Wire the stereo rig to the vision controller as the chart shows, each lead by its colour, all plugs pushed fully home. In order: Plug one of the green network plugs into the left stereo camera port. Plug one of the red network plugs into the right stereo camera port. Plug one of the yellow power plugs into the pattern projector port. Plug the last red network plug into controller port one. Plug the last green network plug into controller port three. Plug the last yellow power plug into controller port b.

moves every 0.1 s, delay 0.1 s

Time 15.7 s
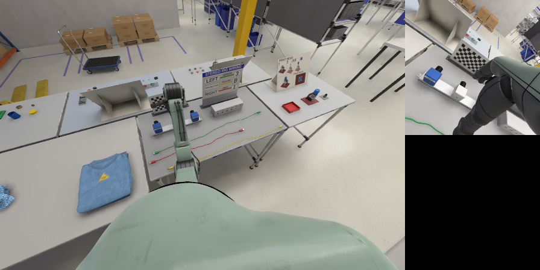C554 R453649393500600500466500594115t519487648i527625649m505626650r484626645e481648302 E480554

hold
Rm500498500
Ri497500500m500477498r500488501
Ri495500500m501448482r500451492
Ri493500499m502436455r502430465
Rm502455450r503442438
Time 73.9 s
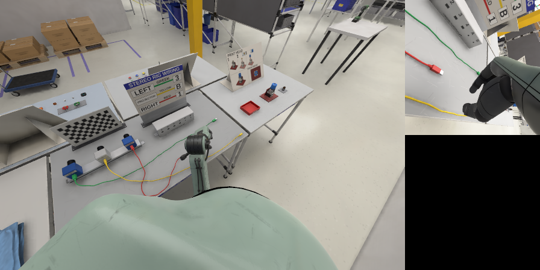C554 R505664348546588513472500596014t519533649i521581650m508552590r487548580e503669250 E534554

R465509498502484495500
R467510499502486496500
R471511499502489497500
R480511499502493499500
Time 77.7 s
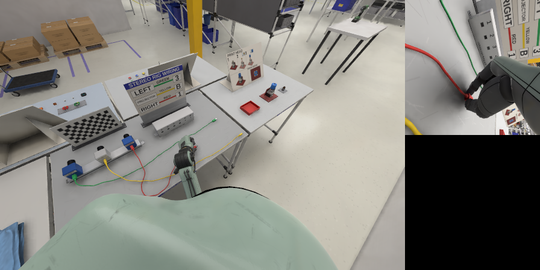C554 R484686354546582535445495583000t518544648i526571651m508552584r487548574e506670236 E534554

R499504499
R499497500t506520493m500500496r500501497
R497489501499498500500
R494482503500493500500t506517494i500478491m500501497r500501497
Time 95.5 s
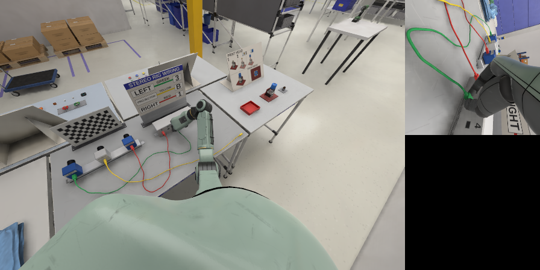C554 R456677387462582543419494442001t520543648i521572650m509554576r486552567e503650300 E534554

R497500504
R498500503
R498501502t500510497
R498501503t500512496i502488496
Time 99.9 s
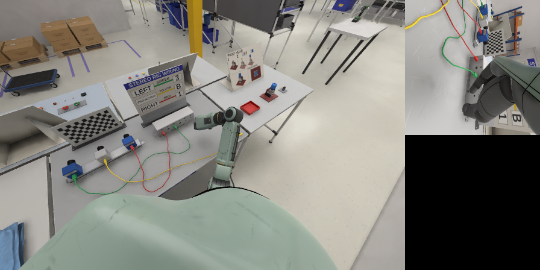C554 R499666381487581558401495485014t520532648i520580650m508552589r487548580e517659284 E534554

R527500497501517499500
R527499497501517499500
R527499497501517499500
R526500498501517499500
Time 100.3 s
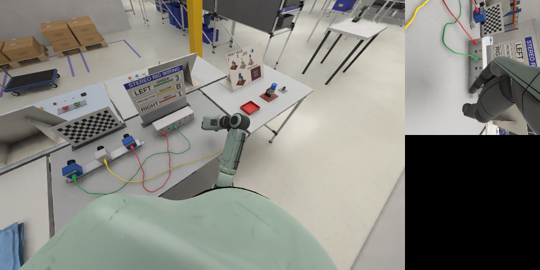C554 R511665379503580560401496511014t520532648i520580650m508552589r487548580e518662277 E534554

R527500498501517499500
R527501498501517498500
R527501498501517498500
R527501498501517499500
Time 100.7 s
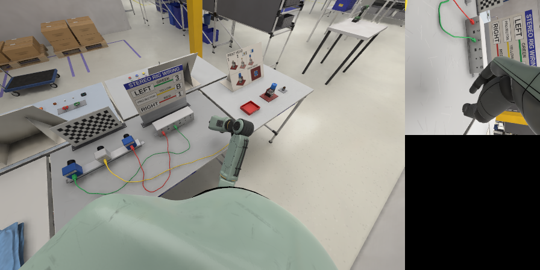C554 R524666379520579558407498536014t520532648i520580650m508552589r487548580e517664271 E534554

R528501499501517498500
R530501499501517498500
R531502499501517498500
R532503499500516498500
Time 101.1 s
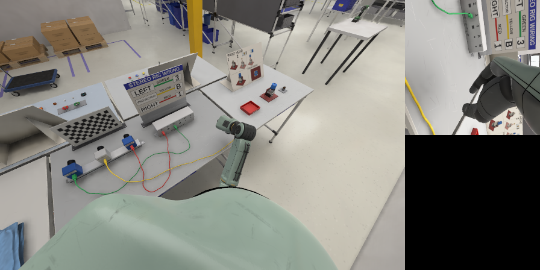C554 R538666378536578551419498559014t520532648i520580650m508552589r487548580e517665267 E534554

R533504499500516499500
R535505499501516499500
R533507499501513498500
R528508499500510498500
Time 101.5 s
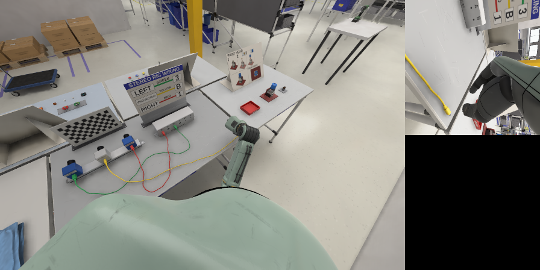C554 R554668377548577542435499576014t520532648i520580650m508552589r487548580e518666266 E534554

R520509500500508499500
R512508500500505499500
R505506500
hold
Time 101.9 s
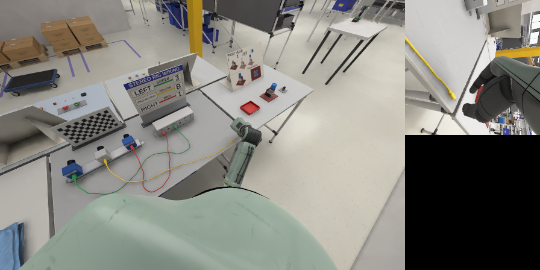C554 R561672376553577536443500582014t520532648i520580650m508552589r487548580e518666265 E534554

hold
hold
R500504503501501501500
R500510507
R500517509503501502500
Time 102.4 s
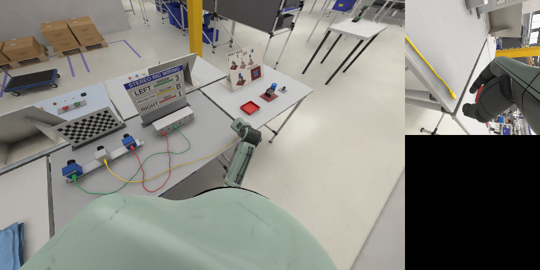C554 R562673377553577537444499583014t520532648i520580650m508552589r487548580e518666265 E534554

R500522508504501503500
R501523505503501502500
R500520503502501501500
R500515502
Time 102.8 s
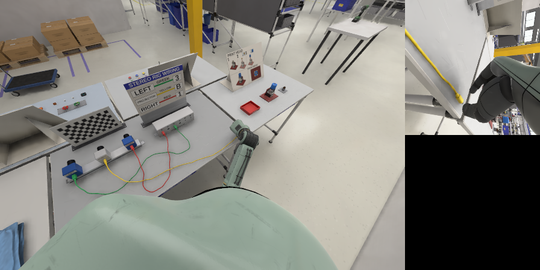C554 R562681380551577539445494583014t520532648i520580650m508552589r487548580e517666263 E534554

R500511501501500500500
R500508500
R500506500
hold
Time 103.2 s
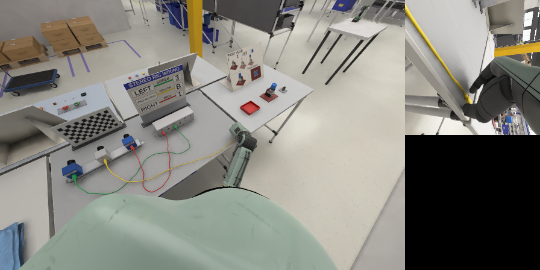C554 R562687381551576539446493584014t519533648i520580650m508552589r487548580e516667261 E534554

R500503500t502500501
Ri500498500
Rt502504501i500495500
Rt502505500
Rt502506500i500495500
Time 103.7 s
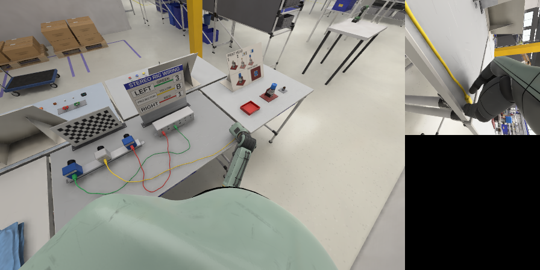C554 R562687381551576540446493584012t517533649i521578650m508552589r487548580e516667261 E534554

Rt503507500i501495500
Rt503506500i501495500
Rt503507500i501494500
Rt503507500i501494500
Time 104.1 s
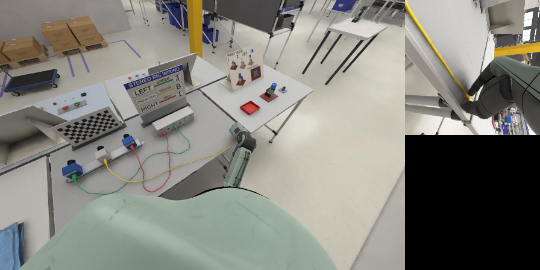C554 R562687381551576540446493584004t517539649i521572651m508552589r487548580e516667261 E534554

Rt502506500i501493500
Rt502504498i501494498
Rt503511496i502488495m500500497r500501497
Rt503517494i503482493m500500496r500500496
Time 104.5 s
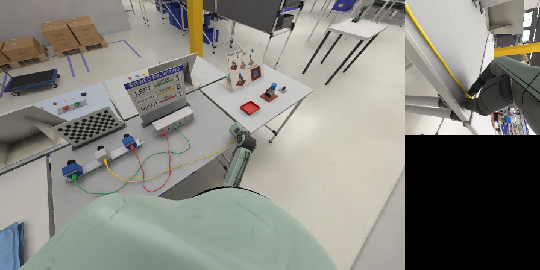C554 R562687381551576540445493584000t518542649i521570652m508552589r487548580e516667261 E534554

Rt503519494i503481493
Rt503518494m500500496r500500497
Rm500500496r500500497
Rm500500496r500500497
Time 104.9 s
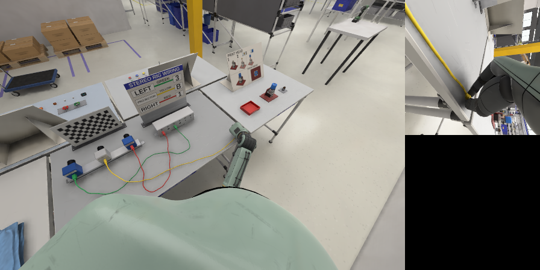C554 R562687381551576540445493583000t518544648i521569651m508552584r487549575e516667261 E534554

Rm500500496r500501497
R500501500m500500496r500501497
R498495502
R494486504499499500500m500501497r500501497
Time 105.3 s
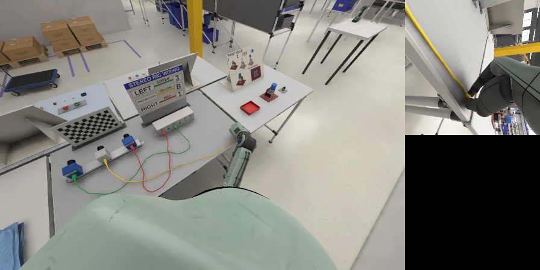C554 R562687381551576540445493584000t518544648i521569651m508553580r487549572e516667261 E534554

R488477506500496500500t503512496i503486495m500501497r500501497
R483474505500491500500t502507498i501490497
R478476505500487500500m500501499r500501498
R475479504500485500500t502510497i501489496
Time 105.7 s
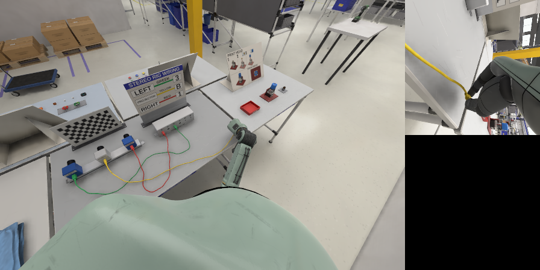C554 R557678383548576543440493580000t518543649i522569651m508554576r487550568e517666264 E534554

R474483503500484500500t502512496i502487495
R475486502499483501500t503514496i503485495
R476489501499482501500t503516495i503484494
R476491501500482500500t503518494i503483494
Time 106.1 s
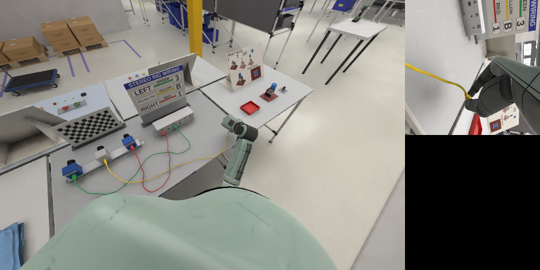C554 R545671385537576553423493563000t518543649i522568650m508554576r486551567e519665268 E534554

R477493501500483501500t503518494i502482493
R477495500500483501500
R478495501500482501500t504518494i503482493
R478496501500482501500
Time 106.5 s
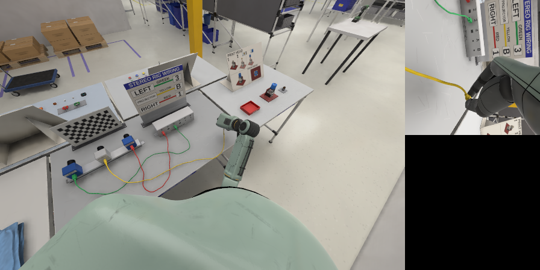C554 R534667386522576561409493541000t517543648i522568650m508554576r486551567e520663272 E534554

R478497501500483500500
R478498501499483500500
R478498501499483501500
R478498502500483501500
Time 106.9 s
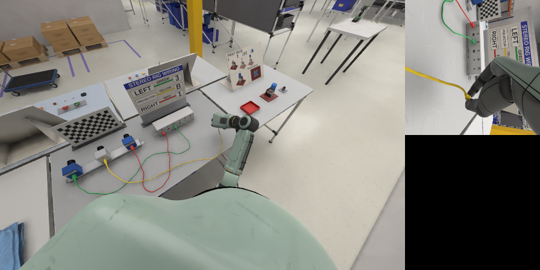C554 R523666386505576565401493515000t517543648i522568650m508554576r486551567e522661278 E534554

R478500502500482500500
R478500502500482500500
R477500503499483500500
R476501503499483500500
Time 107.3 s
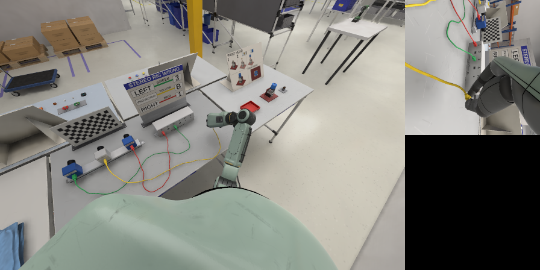C554 R512665387487576564401493488000t517543648i522568650m508554576r486551567e523657285 E534554

R475502504500483501500
R474503505500483501500
R472504506500483500500
R471505508500484500500
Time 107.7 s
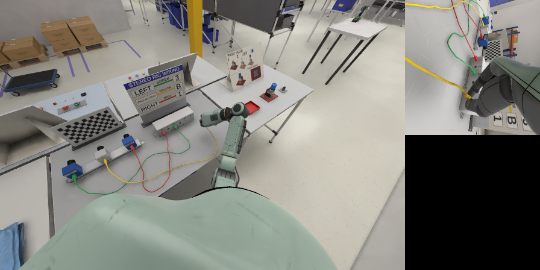C554 R500666389471576558407493463000t517543648i522568650m508554576r486551567e522652293 E534554

R472506509500486500500
R474507510500489500500
R479508510499493500500
R483508510500496500500
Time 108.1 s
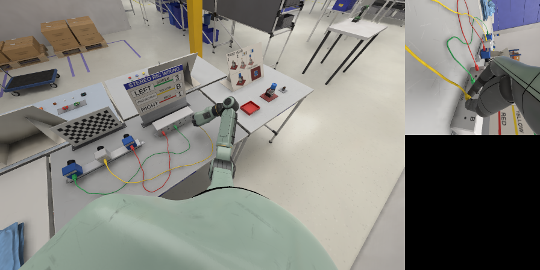C554 R488669392459576551417493444000t517543648i522568650m508554576r486551567e518647302 E534554

R489506509500498500500
R494504506
R498502503t504516495i502485494
Rt504510497i501490497r500501500
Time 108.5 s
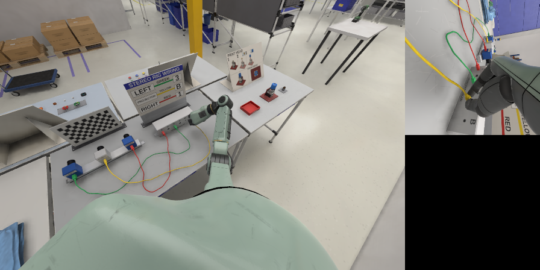C554 R482672396457576548420492441000t517543648i522568650m508554576r486551567e516643306 E534554

Rt504509498i501492498
hold
hold
Rt502509498
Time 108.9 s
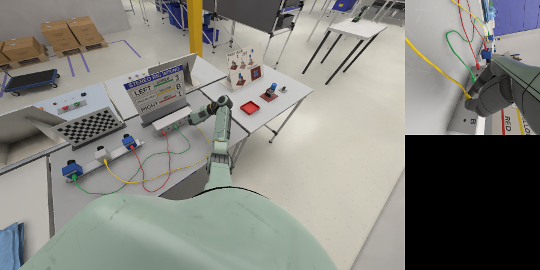C554 R482672396457576548420493441000t519543649i521569651m508554576r486552567e516643307 E534554

hold
R500500501
R501502504
R502504508
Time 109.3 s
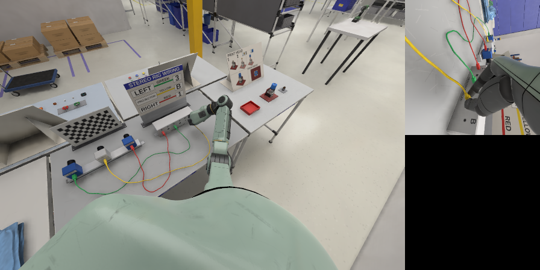C554 R482672396457576548420493441000t519543649i521569651m508554576r486552567e516643307 E534554

R503506510500501500500
R504507510
R504506510500501499500
R502505510500502499500
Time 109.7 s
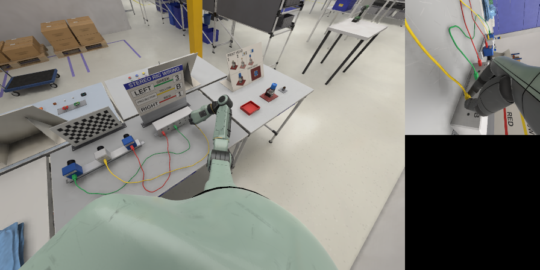C554 R483675400457576549419492441000t519543649i521569651m508554576r486552567e517640310 E534554

R500504509
R499503508t501508497
R498501507
R497500505
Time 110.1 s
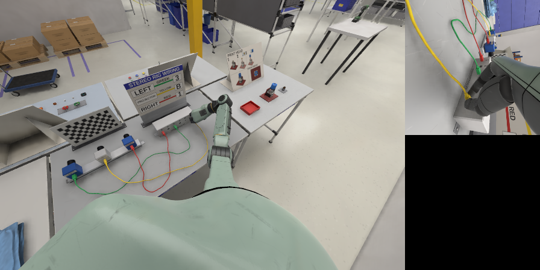C554 R484677405459577549418493443000t519543649i521569651m508554576r486552567e517637313 E534554

R497499504
R497500503
R497501503t501510497i502490496
R498501503
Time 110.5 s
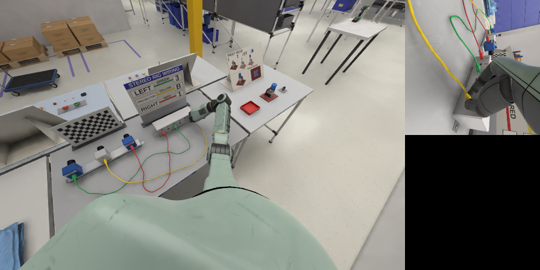C554 R482677407459577549418493443000t518543648i521569651m508554576r486552567e517635315 E534554

R498501503t501511497i502489496
Rt501513496i502487496
R498500502t501515495i502485495
Rt501517495i502483494
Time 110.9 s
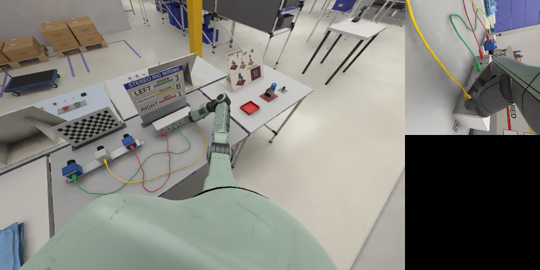C554 R482677407459577549418493443000t519543648i522568650m508554576r486552567e516635315 E534554

Rt502518494i503482493
hold
Rt502525491i504475490r500499501
R497500503500501500500t503533486i505468484
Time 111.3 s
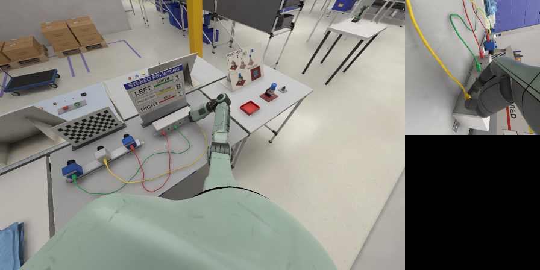C554 R482677407459577549418493443000t519543648i523568650m508554576r486552567e516635315 E534554

R495501503t504533486
R494501503i500469484
R494501505t507533486
R494501505
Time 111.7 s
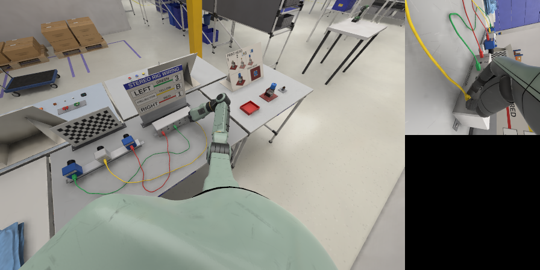C554 R481677408460577550418493444000t516544648i523566650m508554576r487551568e515634316 E534554

hold
hold
R492502506501503501500
R490503507501506501500t508536484i506468483
